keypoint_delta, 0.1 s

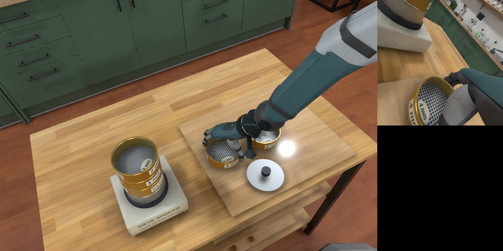R 55 723 498, 0 100 0, -85 0 53, 96, tips 15 -12 122, 21 108 122, 4 104 125. Base. Camera 763, -6 77 64, 100 7 0

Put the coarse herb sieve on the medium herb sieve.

R501498500492500504506500495t500515503i499493502m500493501 B500500500
